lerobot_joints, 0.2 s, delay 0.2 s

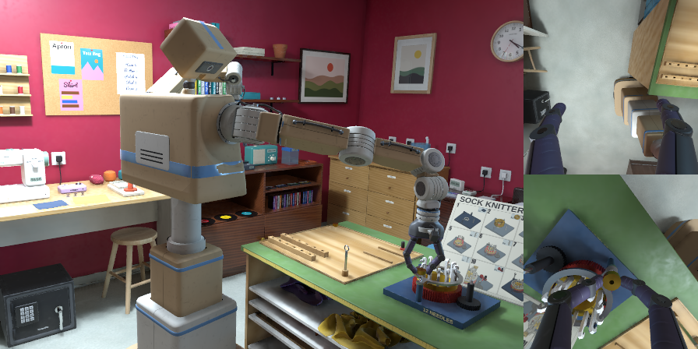R joints 79 52 -111 19 -73 26 -64, 348 -655 898, 0 1 -100, -59 80 1, 20, tips 0 -17 146, 0 19 146. L joints 129 20 -125 73 -84 40 -136, 454 280 1163, 0 0 -100, 0 -100 0, 126, tips 0 75 146, 0 -74 147. Torso joints 577. Base. Camera -794 -1138 1380, 70 69 -19, 71 -71 2
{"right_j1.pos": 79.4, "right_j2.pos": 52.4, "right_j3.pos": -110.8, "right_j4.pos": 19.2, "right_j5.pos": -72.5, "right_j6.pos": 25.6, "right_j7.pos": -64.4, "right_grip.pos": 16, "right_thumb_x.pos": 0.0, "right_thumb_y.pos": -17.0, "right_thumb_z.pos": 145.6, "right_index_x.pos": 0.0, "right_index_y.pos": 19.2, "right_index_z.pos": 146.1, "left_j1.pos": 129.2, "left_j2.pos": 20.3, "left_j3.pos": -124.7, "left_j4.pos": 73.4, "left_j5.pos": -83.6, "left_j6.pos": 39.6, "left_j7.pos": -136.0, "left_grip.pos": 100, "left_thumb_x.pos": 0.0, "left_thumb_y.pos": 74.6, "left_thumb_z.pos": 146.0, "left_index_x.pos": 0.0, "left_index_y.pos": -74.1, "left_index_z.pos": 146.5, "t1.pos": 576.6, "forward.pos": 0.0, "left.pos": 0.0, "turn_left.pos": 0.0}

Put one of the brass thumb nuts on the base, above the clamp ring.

{"right_j1.pos": 79.1, "right_j2.pos": 52.2, "right_j3.pos": -111.1, "right_j4.pos": 19.1, "right_j5.pos": -71.9, "right_j6.pos": 25.6, "right_j7.pos": -64.0, "right_grip.pos": 4, "right_thumb_x.pos": 0.0, "right_thumb_y.pos": -1.7, "right_thumb_z.pos": 139.6, "right_index_x.pos": 0.0, "right_index_y.pos": -3.8, "right_index_z.pos": 137.0, "left_j1.pos": 129.2, "left_j2.pos": 20.2, "left_j3.pos": -124.8, "left_j4.pos": 73.2, "left_j5.pos": -83.5, "left_j6.pos": 39.7, "left_j7.pos": -136.1, "left_grip.pos": 100, "left_thumb_x.pos": 0.0, "left_thumb_y.pos": 74.6, "left_thumb_z.pos": 146.0, "left_index_x.pos": 0.0, "left_index_y.pos": -74.1, "left_index_z.pos": 146.5, "t1.pos": 576.6, "forward.pos": 0.1, "left.pos": -0.1, "turn_left.pos": 0.0}
